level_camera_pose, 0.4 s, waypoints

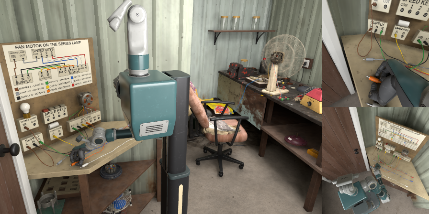R -461 723 1039, -28 90 -34, -78 0 63, 11, tips 18 28 107, 18 66 108, 7 44 74, -10 40 66, -21 39 59. Base. Camera 1520, 0 35 94, 100 0 0
R385681510472590466422500563011t500500500i500500500m500500500r500500500l500500500 B500500500

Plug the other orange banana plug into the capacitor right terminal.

R385681510472590466423500563007t499504500i500496500r500499500
